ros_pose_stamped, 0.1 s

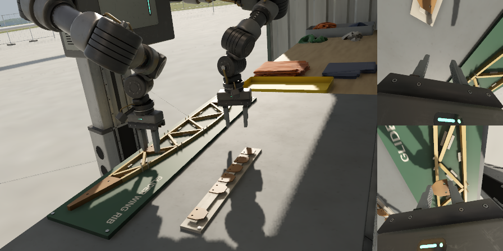R 264 -107 68, 0 0 -100, -96 -28 0, 38. L 383 183 68, 0 0 -100, -87 -50 0, 51. Base. Camera 1078 -646 498, -70 61 -36, 69 71 -13
right_pose: {position: {x: 0.2641, y: -0.1065, z: 0.0681}, orientation: {x: -0.800, y: 0.600, z: -0.001, w: 0.000}}
right_gripper: {position: 0.0379}
left_pose: {position: {x: 0.3832, y: 0.1830, z: 0.0681}, orientation: {x: -0.865, y: 0.502, z: 0.002, w: 0.000}}
left_gripper: {position: 0.0509}
base: {forward: 0.0000, left: 0.0000, turn_left: 0.000}

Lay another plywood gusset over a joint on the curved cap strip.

right_pose: {position: {x: 0.2209, y: -0.0972, z: 0.0649}, orientation: {x: -0.800, y: 0.600, z: -0.002, w: -0.001}}
right_gripper: {position: 0.0284}
left_pose: {position: {x: 0.4283, y: 0.1502, z: 0.0678}, orientation: {x: -0.837, y: 0.547, z: 0.002, w: -0.001}}
base: {forward: 0.0002, left: 0.0000, turn_left: 0.000}
